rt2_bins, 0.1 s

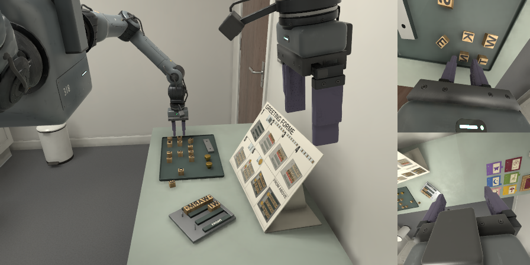R 512 -358 532, 15 -1 -99, -1 -100 1, 94. L 313 580 48, 0 0 -100, -100 -2 0, 34. Base. Camera 348 -714 697, 4 89 -45, 100 -6 -2

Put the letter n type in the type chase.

0 128 128 128 128 128 128 0 128 128 127 128 128 128 163 128 128 128
